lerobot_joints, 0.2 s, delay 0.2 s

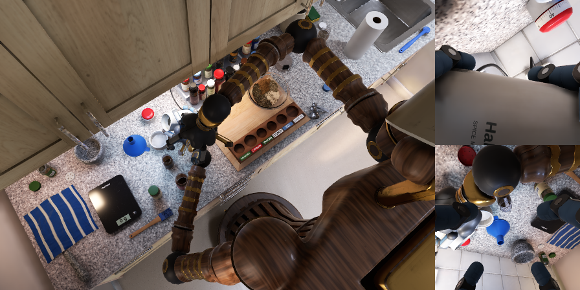R joints 14 84 -85 121 73 -83 31, 506 178 329, 17 29 -94, 24 91 33, 105, tips 0 -62 179, 62 0 178, 0 62 178, -63 0 179. L joints 75 34 -117 114 -26 -46 -17, 723 105 118, 93 -18 -33, 12 97 -19, 72, tips 0 48 175, 67 2 177, -5 -44 176, -25 -1 175. Torso joints 524. Base. Camera 171 337 1333, 25 -23 -94, -60 -80 3
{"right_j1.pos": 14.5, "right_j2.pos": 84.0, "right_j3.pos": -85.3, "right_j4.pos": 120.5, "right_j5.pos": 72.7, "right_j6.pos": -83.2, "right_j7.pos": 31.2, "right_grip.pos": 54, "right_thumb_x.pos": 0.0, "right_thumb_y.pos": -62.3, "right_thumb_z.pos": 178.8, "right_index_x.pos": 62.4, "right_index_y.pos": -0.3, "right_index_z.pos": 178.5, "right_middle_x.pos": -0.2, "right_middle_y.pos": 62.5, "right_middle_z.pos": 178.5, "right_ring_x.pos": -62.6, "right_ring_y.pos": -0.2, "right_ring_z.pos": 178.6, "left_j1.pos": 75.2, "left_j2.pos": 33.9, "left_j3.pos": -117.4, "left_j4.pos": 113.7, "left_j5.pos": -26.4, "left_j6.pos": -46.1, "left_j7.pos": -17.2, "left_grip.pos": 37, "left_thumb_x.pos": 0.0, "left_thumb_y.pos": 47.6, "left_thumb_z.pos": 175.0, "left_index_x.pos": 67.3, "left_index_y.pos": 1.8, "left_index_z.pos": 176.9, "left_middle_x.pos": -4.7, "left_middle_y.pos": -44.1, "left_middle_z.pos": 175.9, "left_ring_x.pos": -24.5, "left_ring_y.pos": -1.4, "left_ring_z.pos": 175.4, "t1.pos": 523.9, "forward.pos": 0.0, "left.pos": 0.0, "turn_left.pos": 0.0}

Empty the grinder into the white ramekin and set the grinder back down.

{"right_j1.pos": 14.5, "right_j2.pos": 84.0, "right_j3.pos": -85.3, "right_j4.pos": 120.5, "right_j5.pos": 72.6, "right_j6.pos": -83.2, "right_j7.pos": 31.2, "right_grip.pos": 54, "right_thumb_x.pos": 0.0, "right_thumb_y.pos": -62.3, "right_thumb_z.pos": 178.8, "right_index_x.pos": 61.8, "right_index_y.pos": -0.3, "right_index_z.pos": 178.4, "right_middle_x.pos": -0.2, "right_middle_y.pos": 62.3, "right_middle_z.pos": 178.5, "right_ring_x.pos": -62.4, "right_ring_y.pos": -0.2, "right_ring_z.pos": 178.7, "left_j1.pos": 78.2, "left_j2.pos": 29.7, "left_j3.pos": -114.9, "left_j4.pos": 112.5, "left_j5.pos": -20.3, "left_j6.pos": -44.4, "left_j7.pos": -10.5, "left_grip.pos": 29, "left_thumb_x.pos": -2.0, "left_thumb_y.pos": 29.2, "left_thumb_z.pos": 169.0, "left_index_x.pos": 40.5, "left_index_y.pos": -14.3, "left_index_z.pos": 172.0, "left_middle_x.pos": 5.4, "left_middle_y.pos": -5.1, "left_middle_z.pos": 156.8, "left_ring_x.pos": 4.5, "left_ring_y.pos": 10.5, "left_ring_z.pos": 159.4, "t1.pos": 524.1, "forward.pos": 0.2, "left.pos": 0.0, "turn_left.pos": 0.0}
